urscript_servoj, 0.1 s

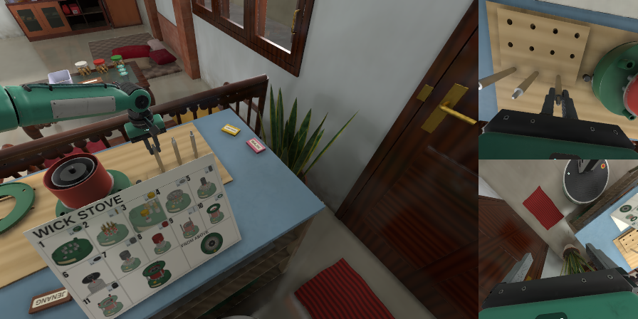R joints 164 71 -126 110 -57 115 -140, 390 -427 543, 0 0 -100, 0 100 0, 110. L joints 98 40 -118 81 100 -68 68, 680 297 142, 1 0 -100, -50 86 0, 15. Torso joints 687. Base. Head 0 47. Camera 135 -1 677, 68 0 -73, 0 -100 0
servoj([2.8708, 1.2389, -2.2047, 1.9261, -0.9913, 2.0144, -2.4516]) # right
rq_move(0) # right
servoj([1.7093, 0.6954, -2.0518, 1.4093, 1.7374, -1.1943, 1.1881]) # left
rq_move(221) # left
set_torso([0.687])
set_base([0.000, 0.000, 0.0000])
set_head([-0.0001, 0.8186])

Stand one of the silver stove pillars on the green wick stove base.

servoj([1.7187, 0.6988, -2.0462, 1.4148, 1.7405, -1.2055, 1.1891]) # left
rq_move(255) # left
set_base([0.000, 0.000, -0.0001])
set_head([-0.0016, 0.8177])
